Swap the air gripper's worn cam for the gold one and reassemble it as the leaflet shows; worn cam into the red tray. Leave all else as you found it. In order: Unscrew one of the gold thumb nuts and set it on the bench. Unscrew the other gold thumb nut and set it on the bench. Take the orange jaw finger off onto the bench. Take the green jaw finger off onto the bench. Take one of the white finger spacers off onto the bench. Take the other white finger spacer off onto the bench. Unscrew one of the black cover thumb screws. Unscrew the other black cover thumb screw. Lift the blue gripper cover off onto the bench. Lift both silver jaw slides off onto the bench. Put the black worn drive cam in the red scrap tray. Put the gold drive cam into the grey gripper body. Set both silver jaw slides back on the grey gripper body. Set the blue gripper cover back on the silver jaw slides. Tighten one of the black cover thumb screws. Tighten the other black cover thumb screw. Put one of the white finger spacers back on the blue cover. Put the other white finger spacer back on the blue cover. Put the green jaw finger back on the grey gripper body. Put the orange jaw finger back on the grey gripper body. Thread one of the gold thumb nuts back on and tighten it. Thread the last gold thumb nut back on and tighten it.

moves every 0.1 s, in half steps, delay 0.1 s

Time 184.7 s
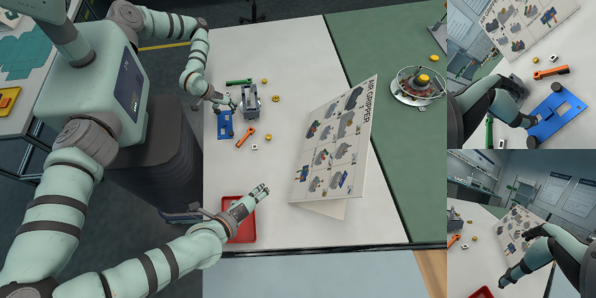C562 R497658290513585551587466535081t513490603i518589604m503590605e420585234 L478690390501600500400501497052t512493604i518429605m503429605e453649464

L568442555
L574450560
L577454560
L567484553
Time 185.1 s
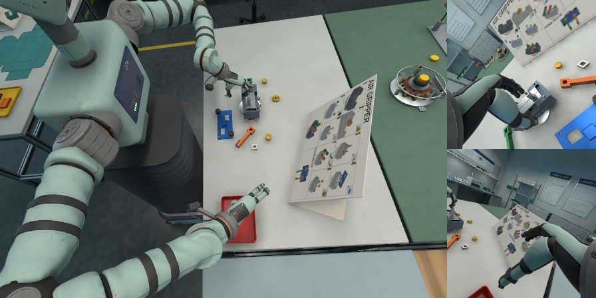C562 R497658290513585551587466535081t513490603i518589604m503590605e420585234 L494678402500600500400500497052t512493604i518429605m503429605e454634473

L550530543
L530562525
L510580510
L500574503
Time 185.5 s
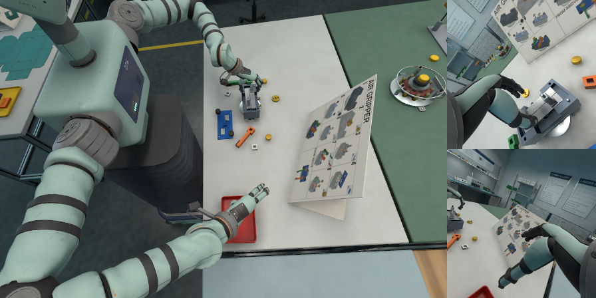C562 R497658290513585551587466535081t513490603i518589604m503590605e420585234 L504686409500600500400500497052t512493604i518429605m503429605e451633477

L496554501
L496532501e498512494
hold
hold
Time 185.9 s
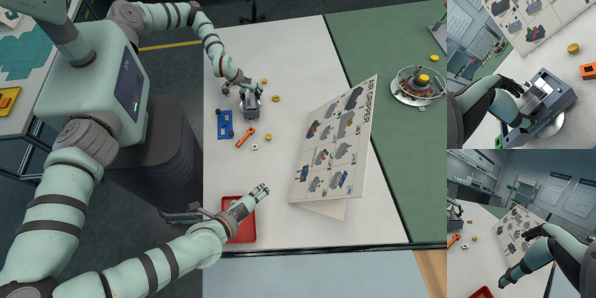C562 R497658290513585551587466535081t513490603i518589604m503590605e420585234 L504697409500600500400500497052t512493604i518429605m503429605e449640476

Lt501498500
Lt501492500i500506500m500506500
Lt500487500i500511500m500511500
Li500512500m500512500
Lt500498500i500501500m500499500
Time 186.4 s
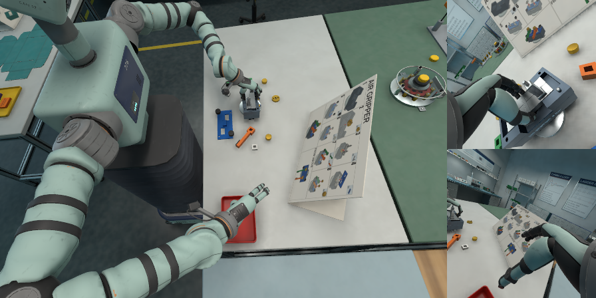C562 R497658290513585551587466535081t513490603i518589604m503590605e420585234 L504697409500600500400500497037t513485604i518436606m503436605e449640476

Lt501491498i500503499m500499499
Lt502482496i500508498m501502499
Lt502479494i500512497m501506498
Lt501481495
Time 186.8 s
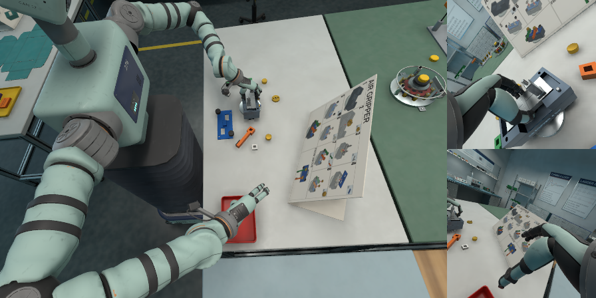C562 R497658290513585551587466535081t513490603i518589604m503590605e420585234 L504697409500600500400500497034t513483604i518436605m504435605e449640476

Lt501478494i499515496m500509498
Li499515497
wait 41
L500496500i500514497
hold
Li500514497
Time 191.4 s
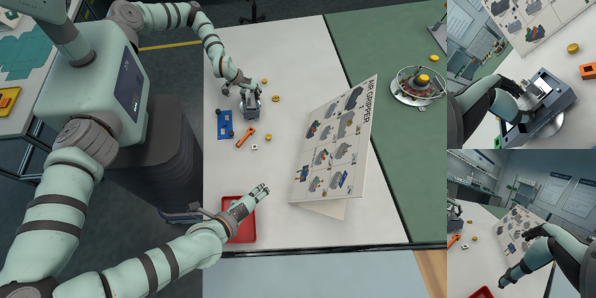C562 R497658290513585551587466535081t513490603i518589604m503590605e420585234 L504697409500600500400500497033t513483604i518437605m503437605e449640475

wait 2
L498486501
L498470501
L511466492
L530470476
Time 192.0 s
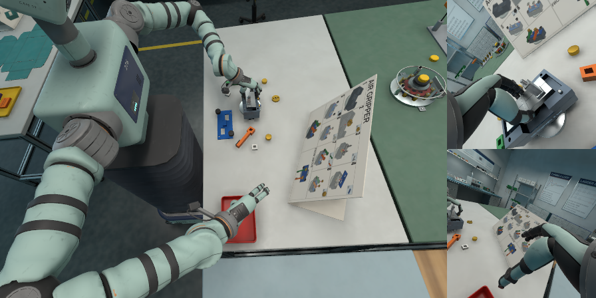C562 R497658290513585551587466535081t513490603i518589604m503590605e420585234 L504694409500600500400500497033t513483604i518437605m504437605e449638476

L548478461
L566484448
L574490442
L574492442
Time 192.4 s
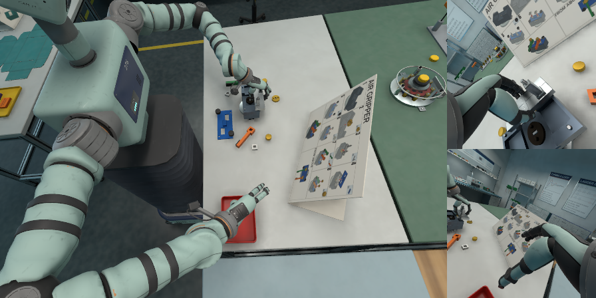C562 R497658290513585551587466535081t513490603i518589604m503590605e420585234 L515690401500600500400500497033t513483604i518437605m504437605e458638467

L565506449
L553528460
L535544473
L515554490e504518468
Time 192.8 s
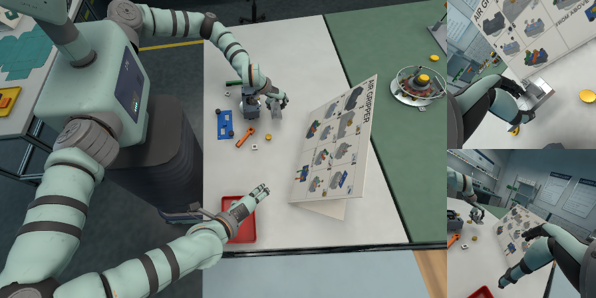C562 R497658290513585551587466535081t513490603i518589604m503590605e420585234 L530693389500600500400500497033t513483604i518437605m504437605e466640452

L502558499
L500556503t502478494
L497548502
L497536502
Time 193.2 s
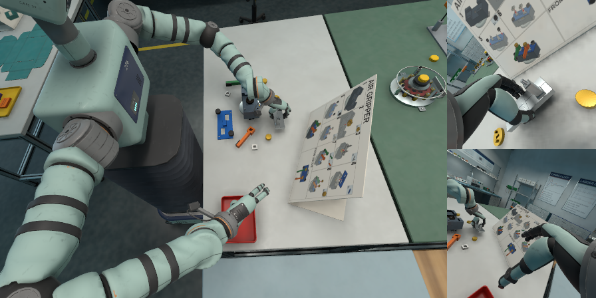C562 R497658290513585551587466535081t513490603i518589604m503590605e420585234 L532706387500600500400500497033t513483604i518437605m504437605e466645446

L498520501
L497506502
hold
hold
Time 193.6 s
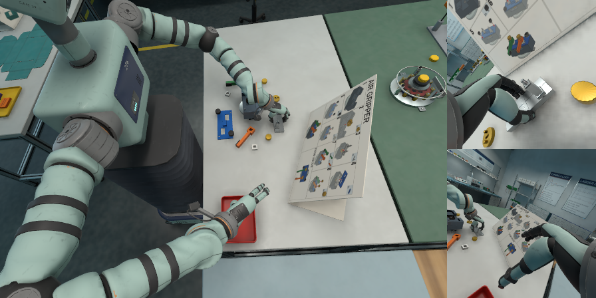C562 R497658290513585551587466535081t513490603i518589604m503590605e420585234 L532712387500600500400500497033t513483604i518437605m504437605e465647445

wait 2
Lt501484496i500510498m500505499
Lt500495500i500503500m500502500
Lt500501500i500499500m500499500
Lt500501500i500499500m500499500
Lt500501500i500498500m500498500
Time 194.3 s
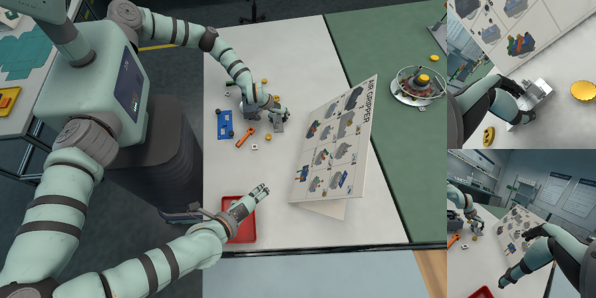C562 R497658290513585551587466535081t513490603i518589604m503590605e420585234 L532711388501600500400500497036t513484605i518436605m504436605e465647445

Lt500502500i500498500m500498500
Lt500507500i500494500m500494500
Lt500508500i500493500m500494500
Lt500508500i499493500
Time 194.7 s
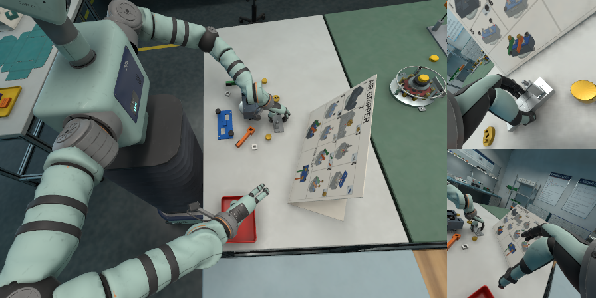C562 R497658290513585551587466535081t513490603i518589604m503590605e420585234 L532711388500600500400500497041t513487604i518433605m503432605e465647445

Lt500506500m500497500
L498494501
L498476501t500499500i500502500m500500501
L498452501t500492500i500504500m500502500
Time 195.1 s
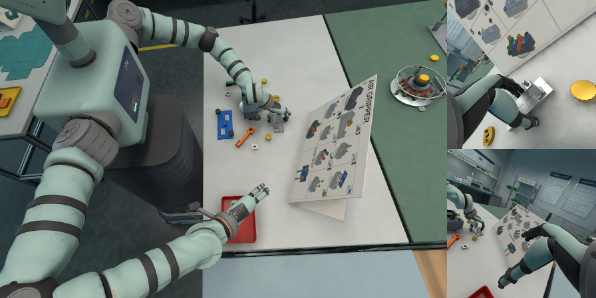C562 R497658290513585551587466535081t513490603i518589604m503590605e420585234 L532711388500600500400500497055t513495604i517426605m503428605e465647445

L498428501t501483499i500510500m500506500
L493412505t500497500i500502500m500501500e513460522
L474414519t500504500e506460540
L455430534
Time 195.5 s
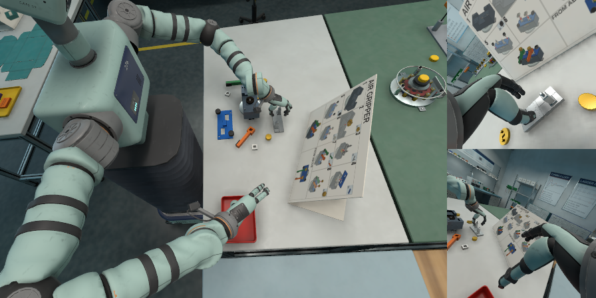C562 R497658290513585551587466535081t513490603i518589604m503590605e420585234 L532697388501600500400501497039t513484604i517433605m503431605e467641449

L435468551i500498500
L421500561t500502500
L416516562500500500500
L420522559
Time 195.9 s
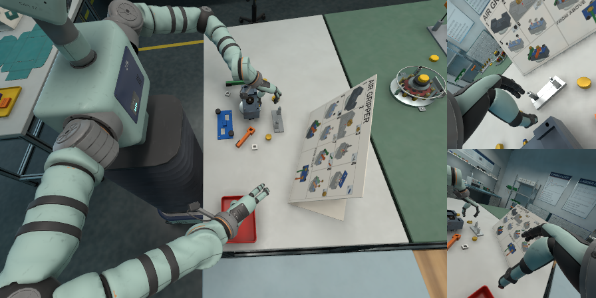C562 R497658290513585551587466535081t513490603i518589604m503590605e420585234 L519689398501600500400501497048t513491604i517430605m503430605e460638464

L434526549
L451530535
L474532519e481508511
L492530506e496508498
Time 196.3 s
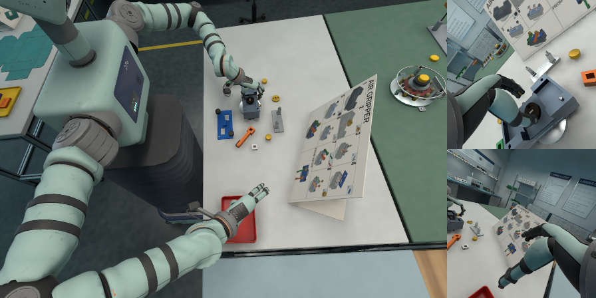C562 R497658290513585551587466535081t513490603i518589604m503590605e420585234 L505695408502600500400502497049t513491604i517430605m503430605e449640475

L498518501
hold
hold
Lt500496500i500503500m500503500
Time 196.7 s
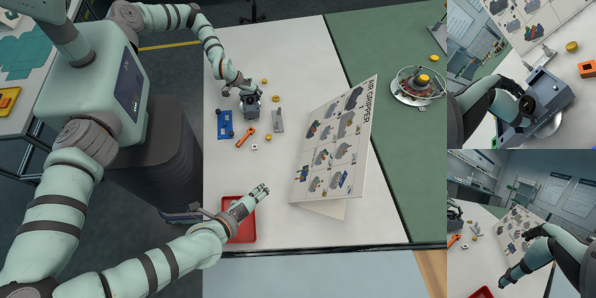C562 R497658290513585551587466535081t513490603i518589604m503590605e420585234 L504699409501600500400501497049t513492604i517430605m503430605e448641475

Lt500495500i500505500m500505500
hold
Lt500495500i500505500m500505500
Li500505500m500505500
Lt500495500i500505500m500505500
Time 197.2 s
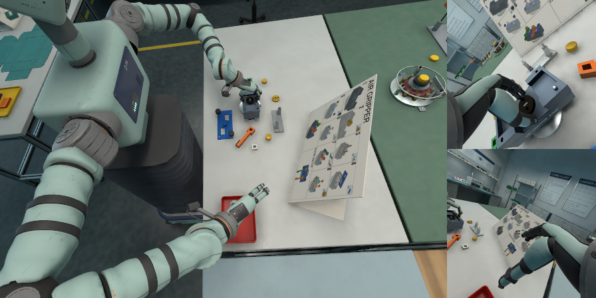C562 R497658290513585551587466535081t513490603i518589604m503590605e420585234 L504699409501600500400501497045t512491604i517434605m503434605e448641475

L498502501502500499500t500499500i500505500m500505500
Li500505500m500505500
Li500506500m500502500
Li500506500m500499500
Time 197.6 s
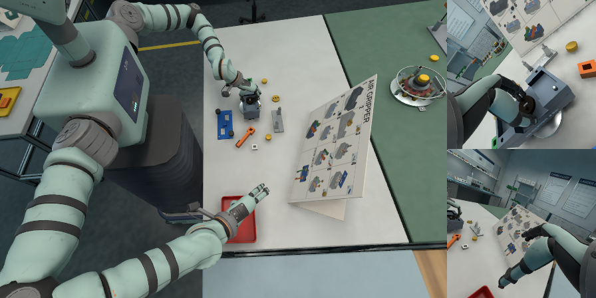C562 R497658290513585551587466535081t513490603i518589604m503590605e420585234 L504699409502600501400502497040t512491604i517438606m503440605e448641475

Li500506500
Li500507500
Lt501496500i500504499m500502500
Lt501492499i500506498m500503499
Lt501489499i500509497m500504499
Lt501489499
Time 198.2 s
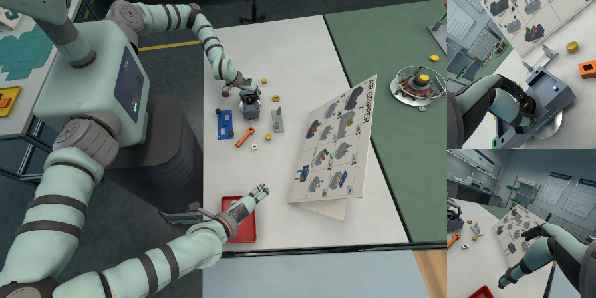C562 R497658290513585551587466535081t513490603i518589604m503590605e420585234 L504699409502600501400502497036t512490604i517441606m503440605e448641475

Lt501490499i500510498m500505499
L497500502i500510498
L497498502
L496498501
L496496501
L496492501
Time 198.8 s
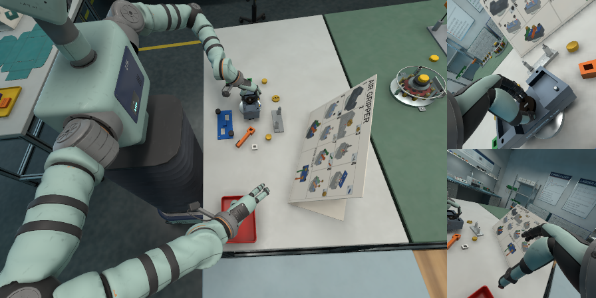C562 R497658290513585551587466535081t513490603i518589604m503590605e420585234 L504699409502600501400502497030t513485604i518442606m503442605e448641475

L496488501
L496482501
L496482501
L496488501
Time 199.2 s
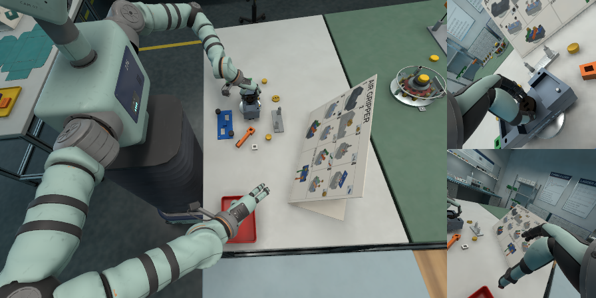C562 R497658290513585551587466535081t513490603i518589604m503590605e420585234 L504697409502600501400502497030t513485604i518443606m503442605e449641475

Lt500492499i499507498m500502499
Lt499494500i499506499m500501500
Lt500494499
Lt500493499
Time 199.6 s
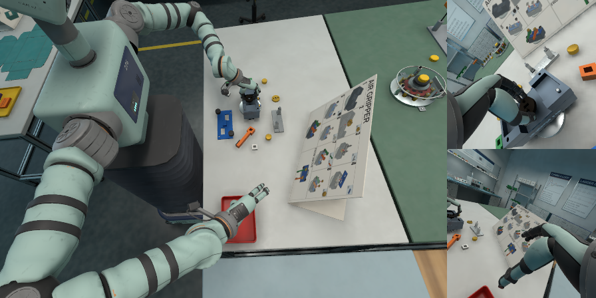C562 R497658290513585551587466535081t513490603i518589604m503590605e420585234 L504696409502600501400502497031t512487605i518443606m503443605e449640475

hold
L497486500
L498472501
L498462501
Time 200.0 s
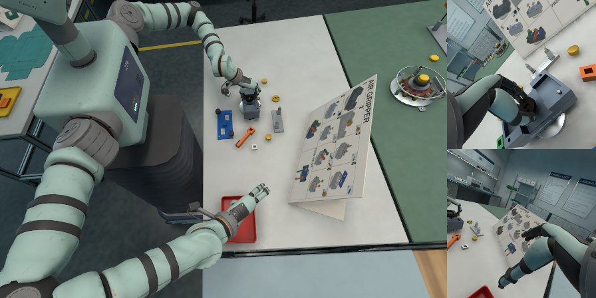C562 R497658290513585551587466535081t513490603i518589604m503590605e420585234 L504694409502600501400502497031t512486604i517443606m503442605e449640475

L497456500t501492499m501502499
L498452501t501491499i500507498
L498452501t501489499i500508498m500503499
L498454501
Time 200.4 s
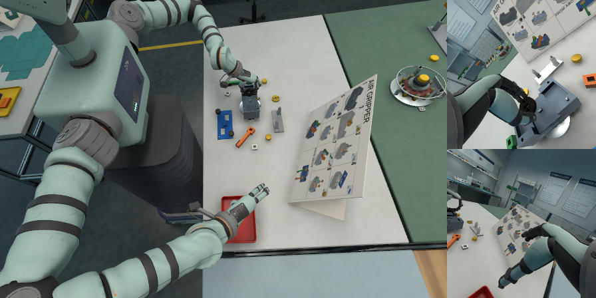C562 R497658290513585551587466535081t513490603i518589604m503590605e420585234 L504685409502600501400502497031t512486604i518444606m504443605e450635477

L498454501
L498456501t502490498
L497462502
L498474501
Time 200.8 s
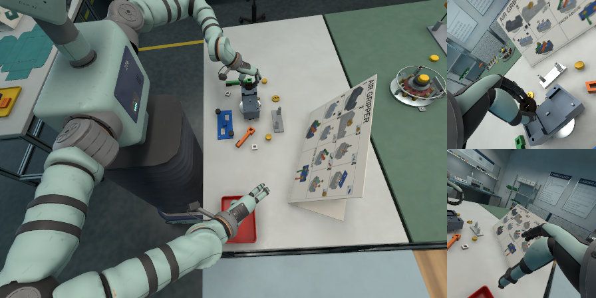C562 R497658290513585551587466535081t513490603i518589604m503590605e420585234 L504676409502600501400502497030t513486604i518444606m503443605e452630478

hold
hold
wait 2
B500500498
L496496501 B500499489
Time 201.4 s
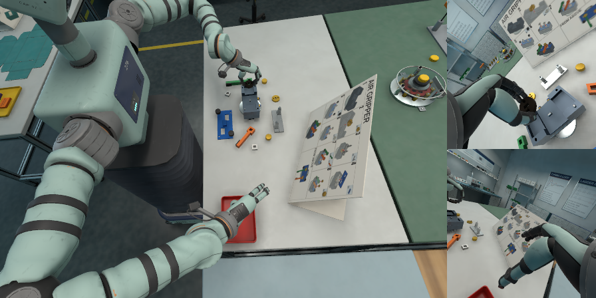C562 R497658290513585551587466535081t513490603i518589604m503590605e420585234 L504674409502600501400502497030t513486604i518444606m503443605e452628478

B500498474
B500498459
B499497446
B499497438
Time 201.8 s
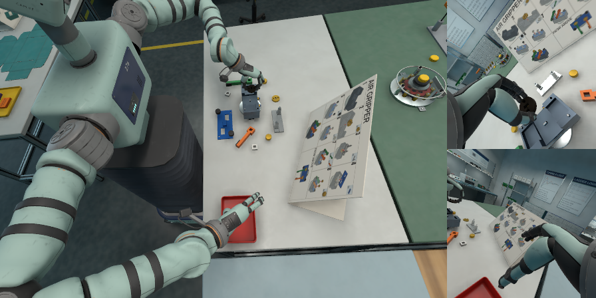C562 R491658283516585550590466529081t513490603i518589604m503590605e410585232 L507674400502600500400502504030t513486604i518444606m503443605e461628473

L497496500 B499497436
B499496440
B499497447
B499498459
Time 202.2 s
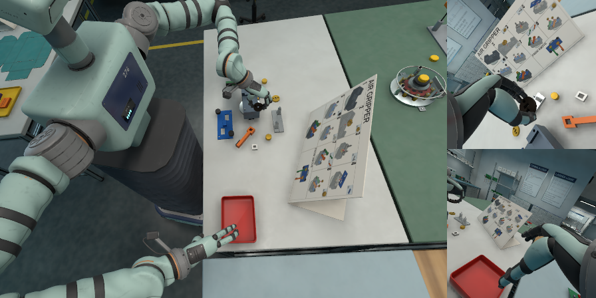C562 R473658264526585546593466511081t513490603i518589604m503590605e384585230 L511674377502600500403502523030t513486604i518444606m503443605e480628457

B500499475
hold
hold
hold
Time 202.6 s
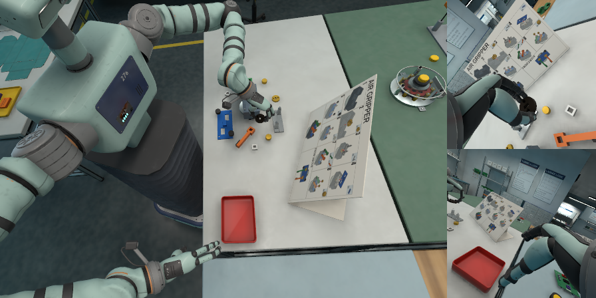C562 R464658258530585543594466503081t513490603i518589604m503590605e373585231 L512674366502600500405502531030t513486604i518444606m503443605e487628449

hold
hold
L492494486500504500500
L487494468500508500500
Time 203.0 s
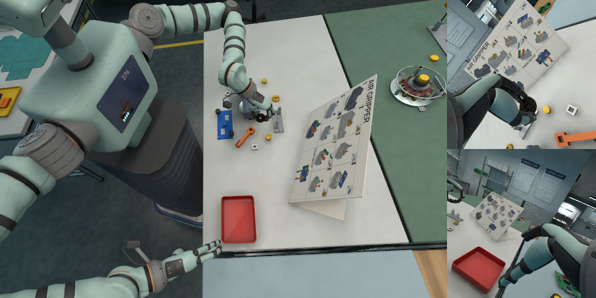C562 R465658258529585543594466503081t513490603i518589604m503590605e373585231 L512674367502600500405502531030t513486604i518444606m503443605e487628449

L481506442500514500500
L475520420500520500500
L471526410500524500500
L468528407500524500500
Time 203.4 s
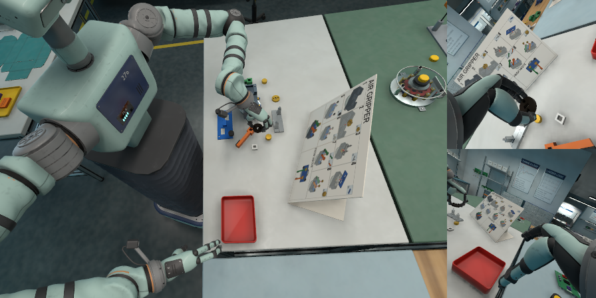C562 R465658258529585543594466503081t513490603i518589604m503590605e373585231 L508676354501600500409501541030t513486604i518444606m503443605e490633439

L468528407498524501500
L468528407498524501500
L468528407497524500500
L468528407497524500500e495514420
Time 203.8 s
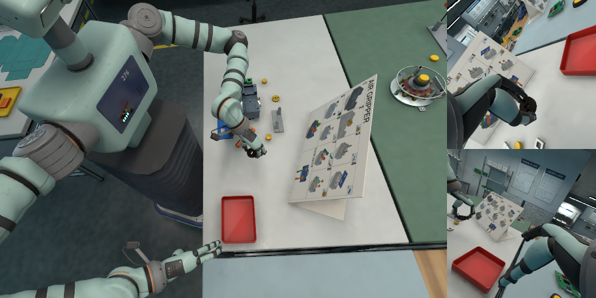C562 R465658258529585543594466503081t513490603i518589604m503590605e373585231 L502683333501600501418500557030t513486604i518444606m503443605e492640421

L470528409500524500500
L470526409500524500500
L468526407497524500500
L470528409497524500500
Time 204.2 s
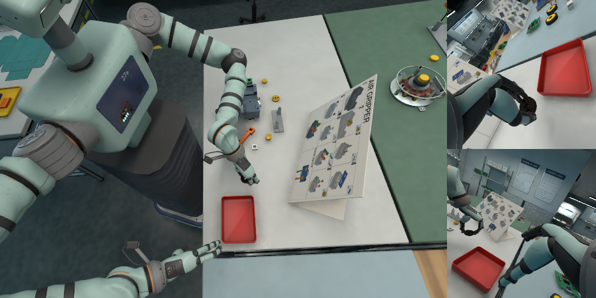C562 R465658258529585543594466503081t513490603i518589604m503590605e373585231 L495690312501600501430500571030t513486604i518444606m503443605e489642402

L472526412498524501500
L474524418498522501500
L482524444497514500500
L491520470497508500500
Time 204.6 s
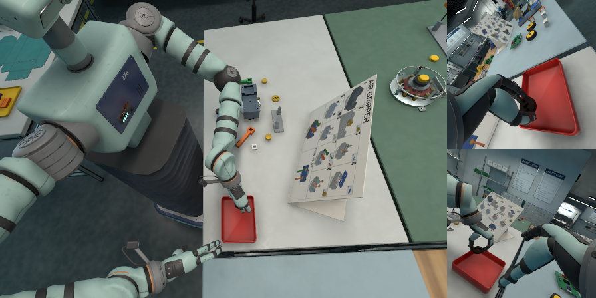C562 R465658258529585543594466503081t513490603i518589604m503590605e373585231 L489697292500600501444499583030t513486604i518444606m503443605e483643385

L495510489
hold
Lt500493499i499506498m501500500
hold
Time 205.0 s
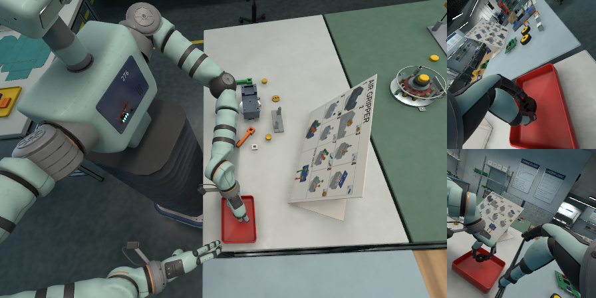C562 R465658258529585543594466503081t513490603i518589604m503590605e373585231 L487700287500600500447500585030t513486604i518444606m503443605e480644381

L498498501
L498508501m500501500
L498516504
L499520506e497502495
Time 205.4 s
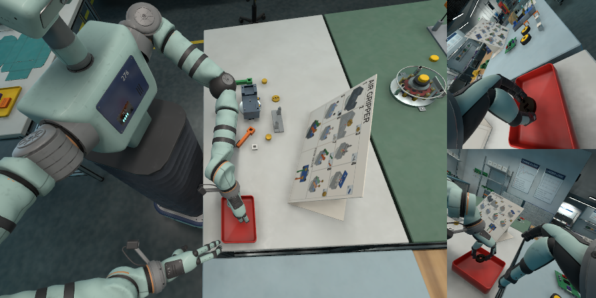C562 R465658258529585543594466503081t513490603i518589604m503590605e373585231 L487701287500600500447500585031t513486604i517443605m504442605e480645381

L500520503
L500520503
L500520503
L498520504
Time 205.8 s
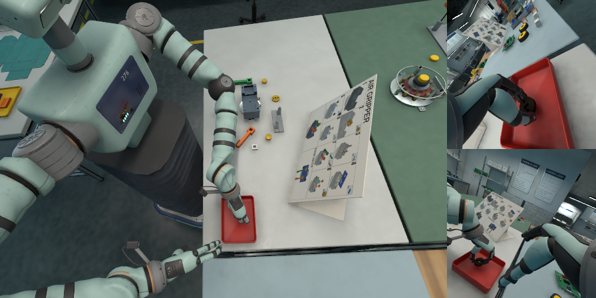C562 R465658258529585543594466503081t513490603i518589604m503590605e373585231 L487707287500600500446500584031t513486604i517443605m504442605e479646380

L498518504
L500508503
hold
Lt502491499
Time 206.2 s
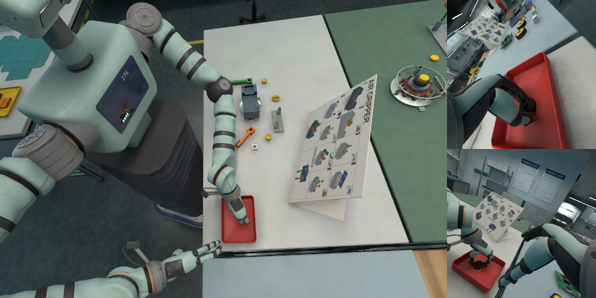C562 R465658258529585543594466503081t513490603i518589604m503590605e373585231 L487711288500600500447500584031t513487604i517444605m504443605e477648380

Lt502490499i500507499m500502500
Lt501492499i500505499
Lt500497500i500502500m500501500
Lt499501500i500499500m500499500
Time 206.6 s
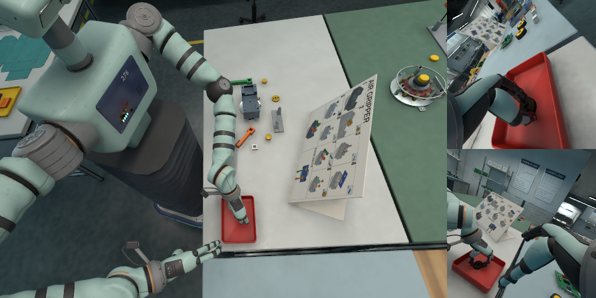C562 R465658258529585543594466503081t513490603i518589604m503590605e373585231 L488710288500600500447500584031t513486604i517444605m504443605e477648380

Lt499501500i500498500m500498500
Lt500502500i500497500m500497500
Lt500502500i500496500m500496500
Lt500505500i500491500m500491500
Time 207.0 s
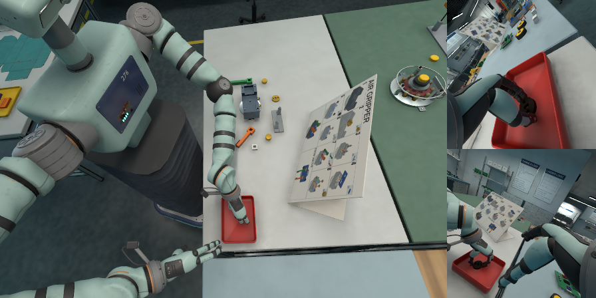C562 R465658258529585543594466503081t513490603i518589604m503590605e373585231 L487711288500600500447500584034t512489604i518443605m504442605e477648380

Li500486500m500488500
Lt500502500i500486500m500488500
Lt500498500i500489499m500491499
L498496501
